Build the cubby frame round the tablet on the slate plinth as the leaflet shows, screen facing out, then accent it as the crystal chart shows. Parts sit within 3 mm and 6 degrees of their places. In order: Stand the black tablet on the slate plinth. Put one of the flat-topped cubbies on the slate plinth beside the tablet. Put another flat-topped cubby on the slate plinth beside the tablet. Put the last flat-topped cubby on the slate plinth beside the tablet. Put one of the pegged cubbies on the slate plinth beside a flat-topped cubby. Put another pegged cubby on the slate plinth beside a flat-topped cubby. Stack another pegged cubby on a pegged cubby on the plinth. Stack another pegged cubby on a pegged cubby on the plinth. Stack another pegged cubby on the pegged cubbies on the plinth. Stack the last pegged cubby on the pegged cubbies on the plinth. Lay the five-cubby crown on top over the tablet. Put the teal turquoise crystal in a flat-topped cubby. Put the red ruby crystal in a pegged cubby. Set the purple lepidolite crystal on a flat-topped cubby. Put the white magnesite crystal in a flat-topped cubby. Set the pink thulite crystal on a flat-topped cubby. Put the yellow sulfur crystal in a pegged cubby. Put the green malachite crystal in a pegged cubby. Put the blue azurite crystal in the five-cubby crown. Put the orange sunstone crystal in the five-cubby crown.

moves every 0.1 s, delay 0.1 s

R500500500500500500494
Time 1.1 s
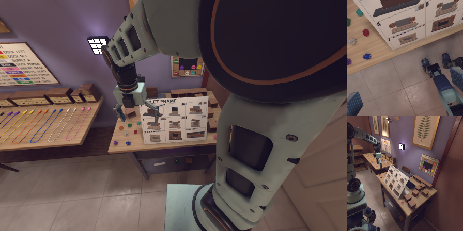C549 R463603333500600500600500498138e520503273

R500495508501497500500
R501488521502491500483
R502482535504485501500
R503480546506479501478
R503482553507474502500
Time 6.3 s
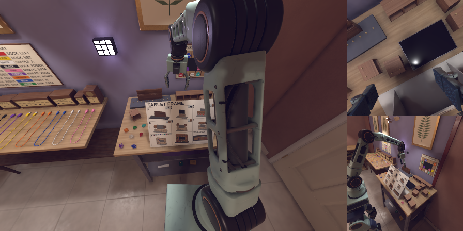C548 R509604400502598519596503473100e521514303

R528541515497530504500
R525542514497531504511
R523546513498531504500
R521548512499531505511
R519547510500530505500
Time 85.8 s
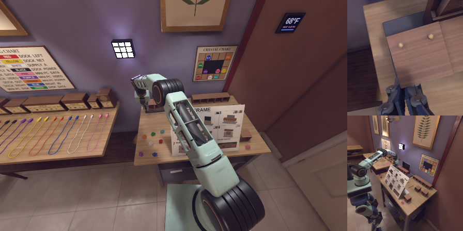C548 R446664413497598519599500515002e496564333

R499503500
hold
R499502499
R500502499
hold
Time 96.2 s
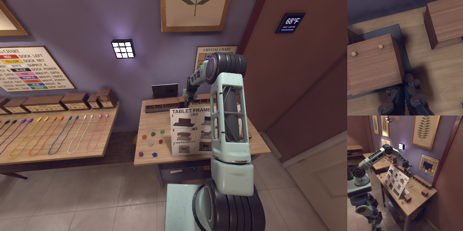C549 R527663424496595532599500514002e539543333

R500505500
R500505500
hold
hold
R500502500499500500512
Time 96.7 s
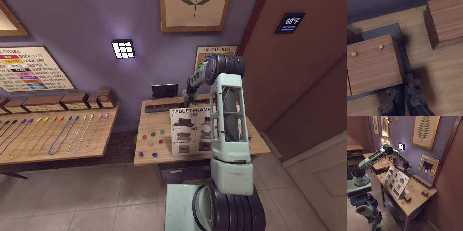C548 R527665424496595532599500514002e539544333

hold
hold
R500499500
hold
hold
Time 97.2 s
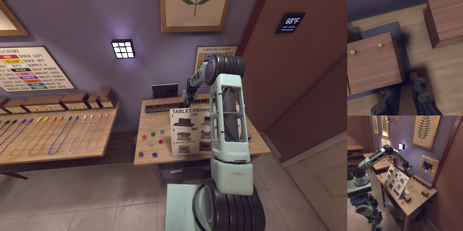C548 R527665424496595531599500514018e539544334

R501495499
R501488497
R501480494
R500476491
R498474490500497500504
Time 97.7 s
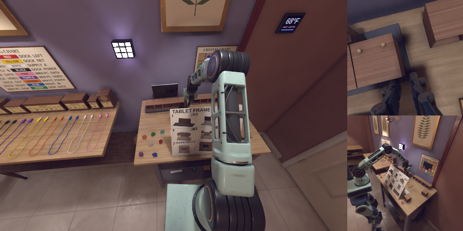C549 R528658421496595531599500514018e539538330

R496476488499492500500
R493480487498486500511
R488486487497479499500
R486492487497474499513
R485496487496470498500
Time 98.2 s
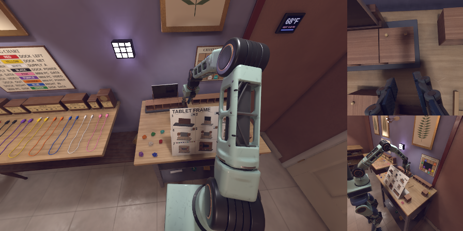C549 R523648414488596525590499543036e546532324

R485498486496468498515
R483499486497467498500
R483501486497468498515
R484502487498468497500
R485503487498468497515
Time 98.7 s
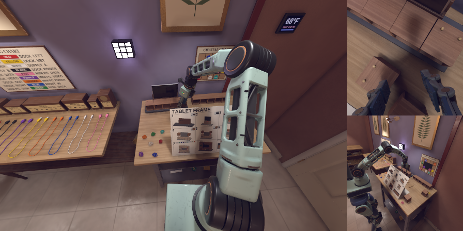C549 R514648407482598511549499587061e551536326

R485504486498469496500
R485505486499471496514
R485506487499474497500
R488506489499480498500
R491506492500488499500
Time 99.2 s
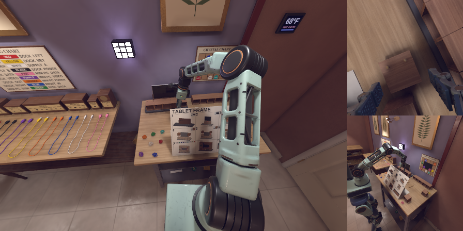C548 R507650400485599501503500600081e550539329

R494504495500494499500
R497501498
hold
hold
R500507501
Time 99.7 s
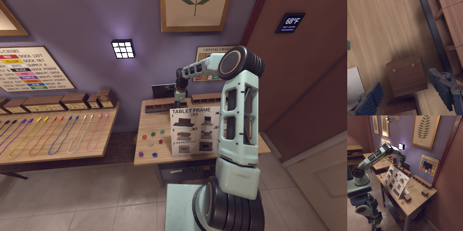C548 R505651398487599499494500600081e548540330

R499514501
R498519501
R498519502500499500500
R499517501
R499513501
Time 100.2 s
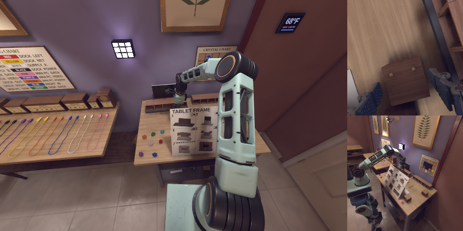C549 R504660399486599499494500600081e548545333

R499508500
R499504500
hold
hold
R500500500500500500476
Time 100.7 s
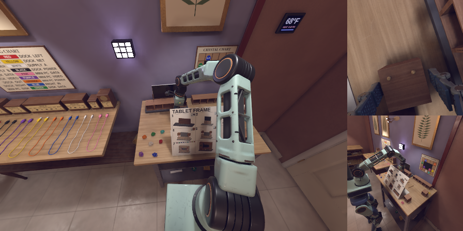C549 R504663399486599499494500600081e547546334

hold
R500501500
hold
hold
hold
hold
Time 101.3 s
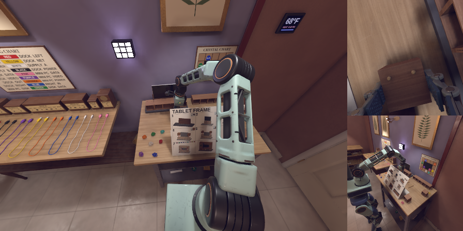C548 R504663399486599499494500600065e547546334

hold
R501491501500503500500
R502480503500506500500
R504471506500512500500
R506468509500520500500
R509468512500527500500
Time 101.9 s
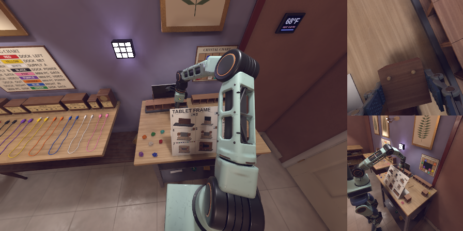C549 R506652401486599502513500599065e547540330

R512471514500532500500
R513475518500534500500
R514479520500534500500
R515483523500535500500
R515487525501535500500e493504504
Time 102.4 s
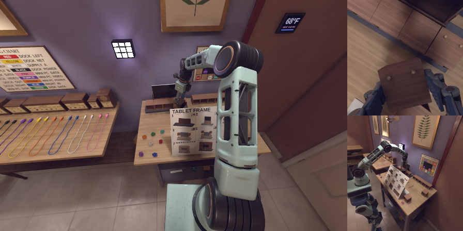C549 R512640410489599508564500577065e543535327

R513492527501534500500
R511497529500533500500
R508500530500529500500
R506503529501525499500
R504504523501517499500
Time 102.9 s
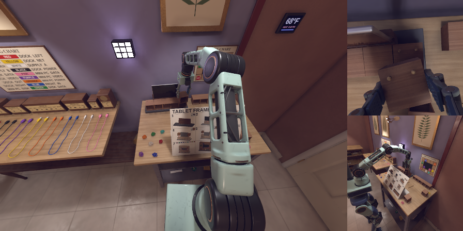C549 R519637427497599513597500522065e536545334

R502503517501510500500
R501501509
hold
R500500500
hold
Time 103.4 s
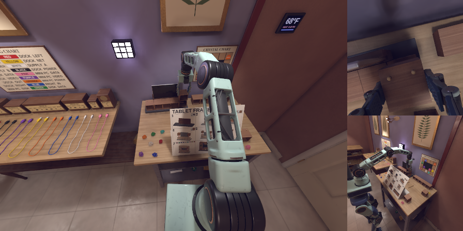C549 R519638432498599514599500514065e534550337

hold
R499503501
R498506503
R498507503
R499505502
R500504500
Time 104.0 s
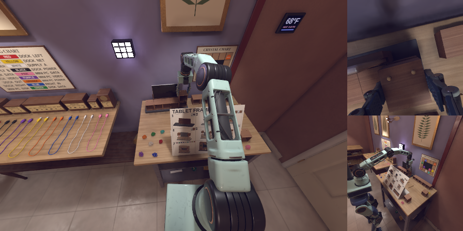C549 R519641433498599514599500514065e534553338

R500506500
R500506500
R500505500499500500500
R500502500
hold
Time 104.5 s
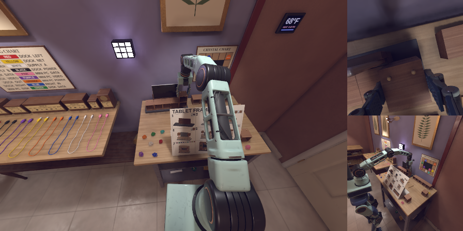C548 R519643433498599513599500514065e534554339

hold
R500502500500500500516
hold
hold
hold
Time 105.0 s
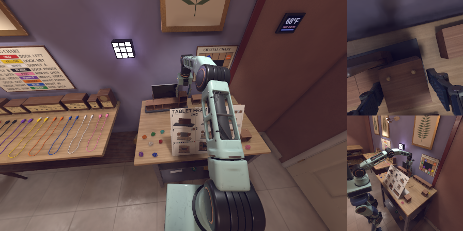C549 R519643433498599513599500514081e534554339

R500494499
R500486498
R504480497
R511477495
R522478494
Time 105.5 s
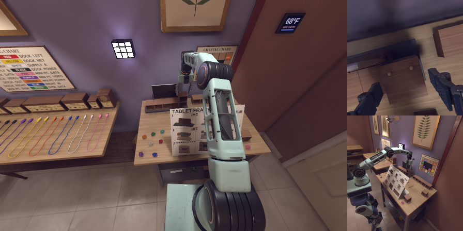C549 R521636431498599514599500514081e535549336

R535483492501500500500
R546490490502500500500
R554495489503500501500
R559499489503501501500
R560501489503501500500
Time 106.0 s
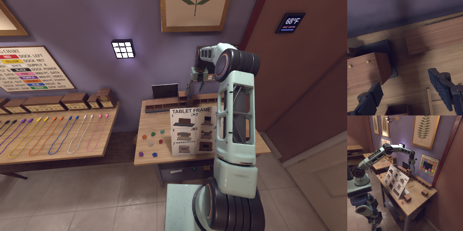C548 R546630426497598518599501513081e549539329

R560503489503500500500
R560505489503500500500
R560507489504501500500
R559509489504501500500
R557509489503500500500
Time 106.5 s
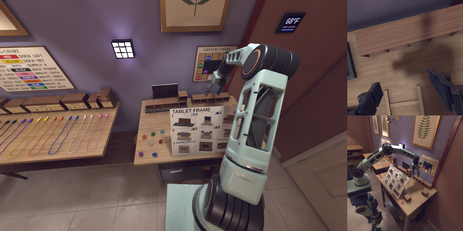C548 R578633420497597525599500513081e565536322

R558511489503500500500
R558513489504501500500
R558515489504501500500
R557517490503500500500
R556520490503500500500
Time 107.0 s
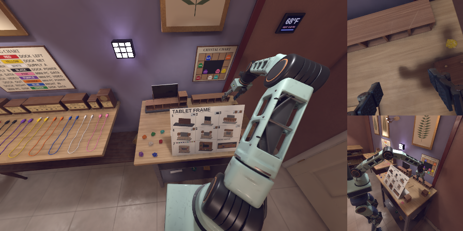C548 R610641414496595531599500512081e582543317

R551521490503500500500
R546521491
R535518494502501500500
R524515496
R513508497
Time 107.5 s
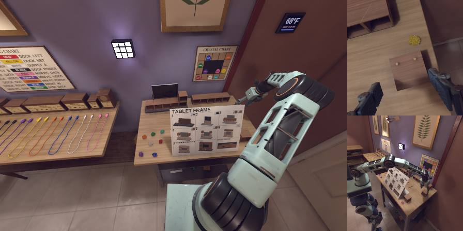C549 R632651410495594534599501512081e593555315

R506503499500500499500
hold
hold
hold
R498506504
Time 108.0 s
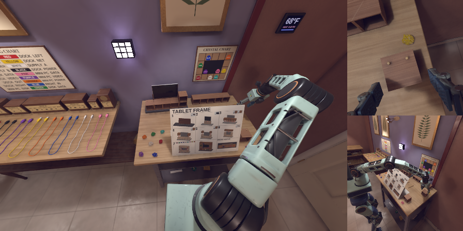C548 R633652410496594534599500512081e594556315

R497513508500499500500
R496518510
R497519510500499500500
R498516509
R498514507
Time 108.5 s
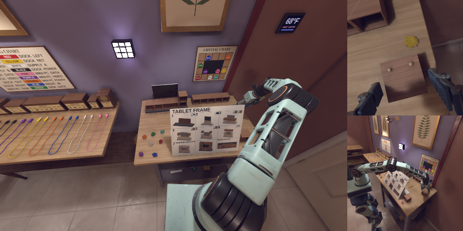C549 R632661415495594534599500513081e594564320

R499509504
R500504502
hold
hold
R500500500500500500476
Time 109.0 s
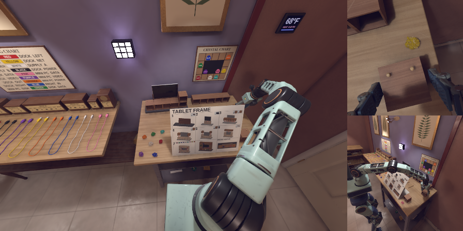C549 R631663416495594534599500513081e594566321

hold
R500501500
hold
hold
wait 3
R495493500
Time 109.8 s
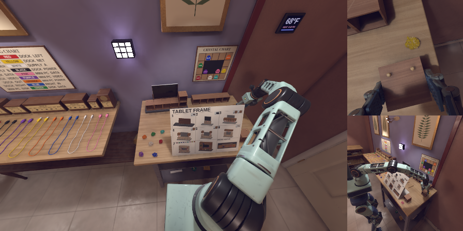C548 R632663416495594534599500513065e594567321

R489484500
R477476499
R465475497e489464492
R454477496
R446480495
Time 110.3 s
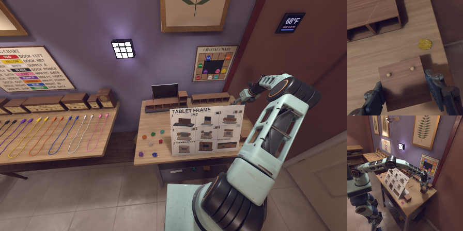C549 R622655415496594534599500513065e590555318

R441483494
R441486493
R442488492
R441489492
R441489492
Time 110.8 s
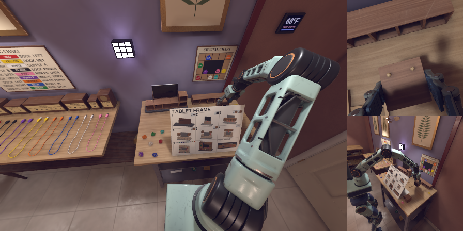C549 R588645411496594534599499513065e572532314

R440490492
R440491492
R439492493
R440493494
R440494495
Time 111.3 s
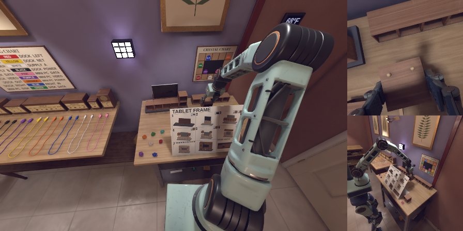C548 R555640407496594534599500513065e553522312

R439494495
R439495496
R438495497
R440496499
R440496500
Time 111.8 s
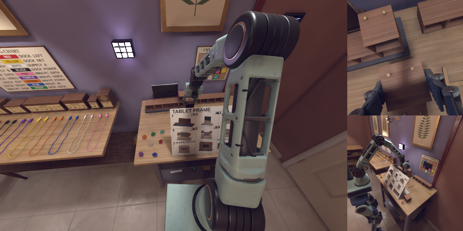C549 R522637405496594534599500513065e535519311

R439498501
R438498504
R440499506
R440499509
R441501512
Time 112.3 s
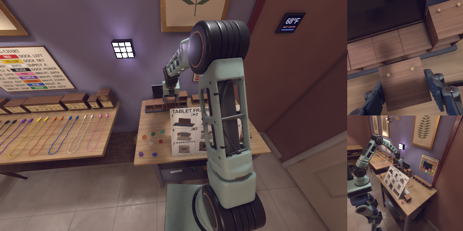C548 R488636406496594533599499513065e516524314

R441502517501500501500
R444503521
R450503523
R458503523
R470503518
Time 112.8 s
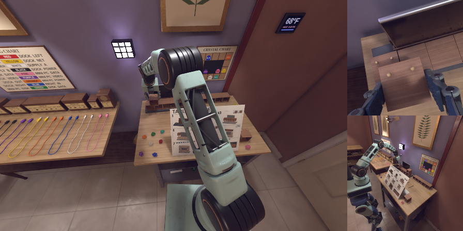C549 R459637417496594533599500513065e501541323

R481502513
R491500507
hold
hold
hold
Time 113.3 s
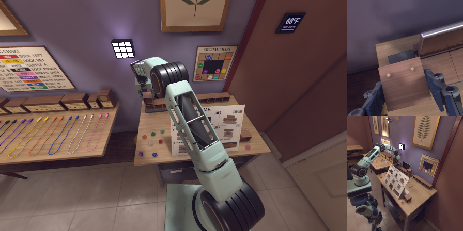C549 R452638421495594534599500513065e498547325

hold
R502503502
R503506503500499500500
R502507503
R501505501
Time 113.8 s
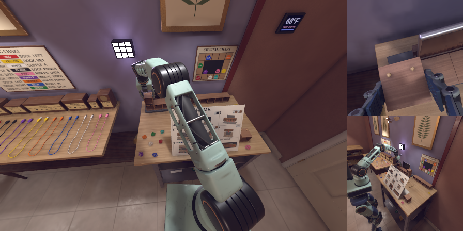C549 R452640422495594534599500514065e498547326

R500505500
R500506500
R500506500
R500505500
hold
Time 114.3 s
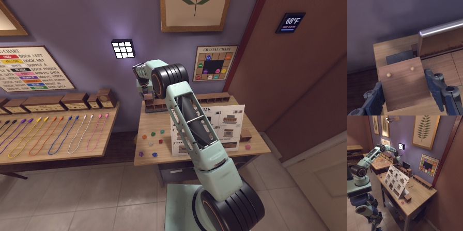C548 R452643423495594534599500514065e498549327

hold
R500502500500500500516
hold
hold
hold
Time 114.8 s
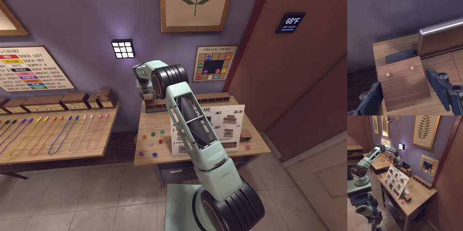C549 R452644422495594534599500514081e498549327

R500495499
R501488496
R504480493
R509475492
R518474494
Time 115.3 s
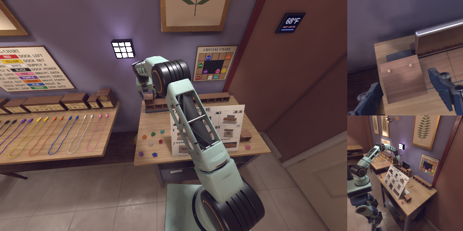C548 R454636420495594535599500514081e500542324

R529476496499500500500
R541478497
R551481499
R556485499499501500500
R558488499498501499500
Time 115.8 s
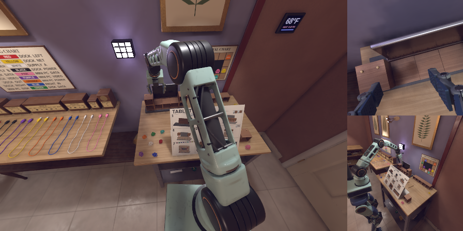C548 R477625419495594534599500514081e514529319

R558490498497501499500
R559492497
R559494496497501500500
R558495496497501499500
R558497496497501499500
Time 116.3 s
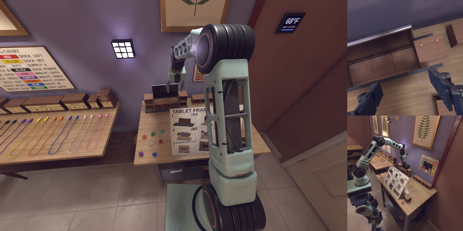C548 R509620417496595530599500512081e529523316

R559498494497501499500
R559499494498501500500
R558501493498502500500
R558502492497502499500
R559502492497501499500
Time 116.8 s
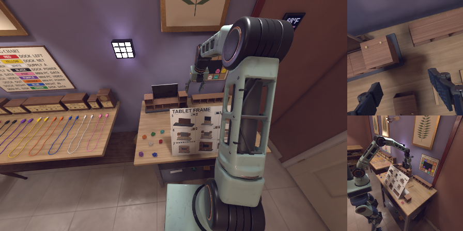C549 R541620413497597525600500510081e543521313

R559504491498501499500e527503498
R558506489498501499500
R557506488497501500500
R557507488497501500500
R557508486498502499500
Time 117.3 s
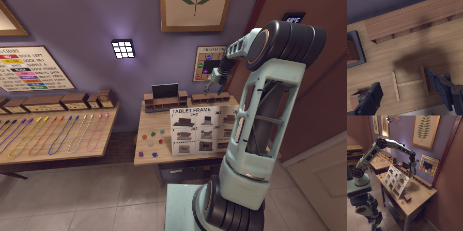C549 R573623408498598521600501508081e557523313

R556509484498502499500
R555510482498501499500
R554512481497501500500
R553514478497501500500
R552515476498501499500
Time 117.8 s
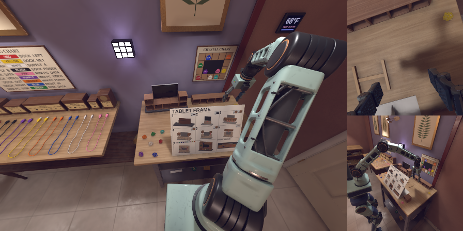C549 R603629398498599516600501506081e570528311

R547517471498501499500
R543518467
R537521462499501500500
R529522458
R517523454
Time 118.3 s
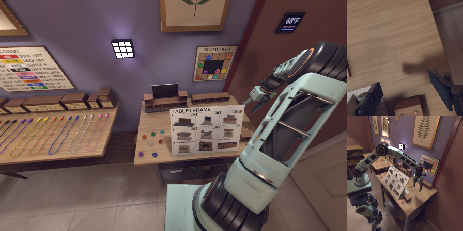C549 R625640378499599514600501505081e581530305

R504523452
R494522453
R487519458
R486514466
R488509477
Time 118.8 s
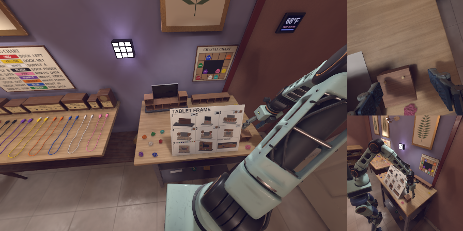C548 R622650355499599515600500505081e581522294

R493505488499500500500
R497502495
hold
hold
hold
R499508503
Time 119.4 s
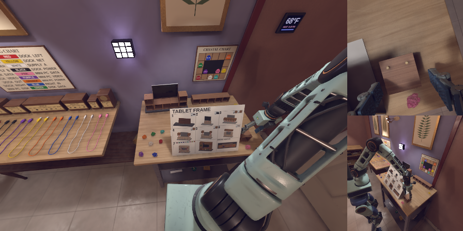C548 R620652352499599514600500505081e580521293

R498516505
R498521507
R497522507
R497520506
R499516504
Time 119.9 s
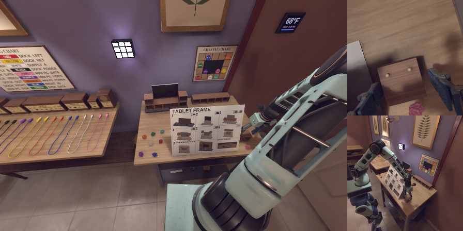C549 R619661355499599514600500505081e584527299

R500510502
R500505501
R500502501
hold
hold
